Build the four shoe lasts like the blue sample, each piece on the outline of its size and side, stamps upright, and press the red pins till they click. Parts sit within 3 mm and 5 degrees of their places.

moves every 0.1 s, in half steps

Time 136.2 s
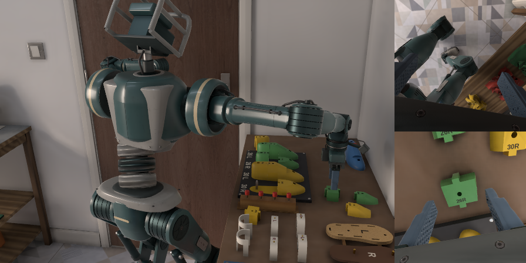C521 R607668544500600500476499403067e564587489 L459632630500600500597500523110e402586678

R500550502
R500546500
R500534500500500500500
R500524500
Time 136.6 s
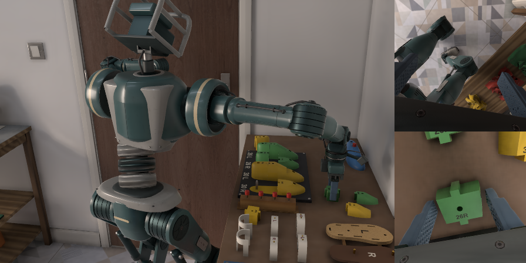C521 R607677544499600499476499403067e567589492 L459632630500600500597500523110e402586678

R500512500
hold
hold
R500500500500500500474
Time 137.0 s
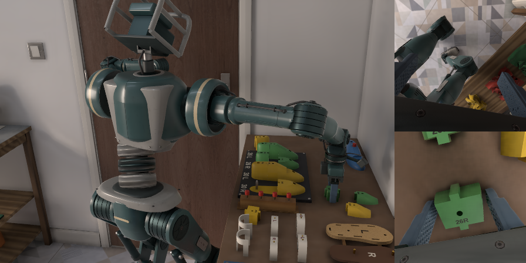C521 R607679544499600499476499403067e567589492 L459632630500600500597500523110e402586678

hold
hold
hold
hold
hold
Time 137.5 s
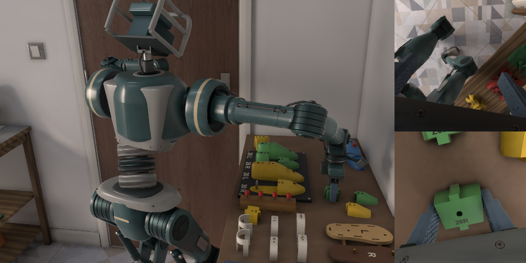C521 R607679544499600499476499403054e567589492 L459632630500600500597500523110e402586678

R500486500
R500466500
R500430500e481496479
R498402502e476498474
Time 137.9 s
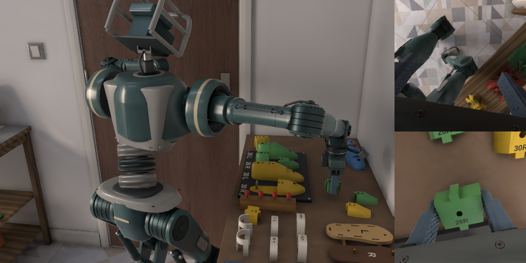C521 R607669544500600500476499403054e565588490 L459632630500600500597500523110e402586678

R494396510
R486406521
R466440550
R446472581
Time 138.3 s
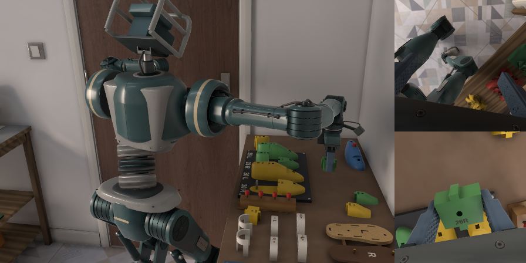C521 R602652551500600500476500403054e563588488 L459632630500600500597500523110e402586678

R430494603
R425498610
R422500613
R421500617
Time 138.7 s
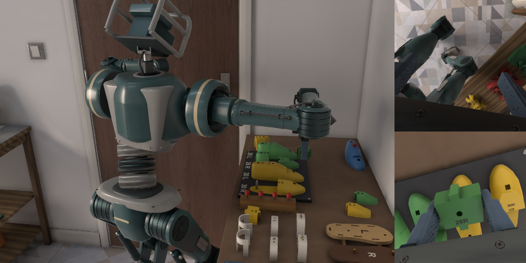C521 R587652575500600499476499403054e573592500 L459632630500600500597500523110e402586678

R422500615
R424500611502498500500e545528605
R432502601e534524603
R444506584e524518591
